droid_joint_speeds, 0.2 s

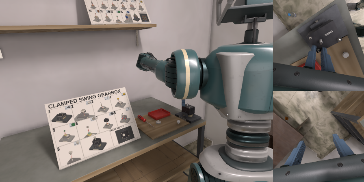R joints 118 53 -126 119 -81 71 -121, 392 -230 178, -1 0 -100, -2 100 0, 70. L joints 94 26 -112 90 -87 69 -37, 485 105 97, 1 0 -100, -98 18 -1, 13. Torso joints 480. Base. Camera -549 346 530, 95 6 -30, 5 -100 -6

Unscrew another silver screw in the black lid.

[0.00, 0.00, 0.00, 0.00, 0.00, 0.00, 0.00, 0.36, -0.05, 0.02, 0.07, 0.00, -0.06, 0.05, -2.08, 0.88, 0.000, 0.000, 0.000, 0.00]
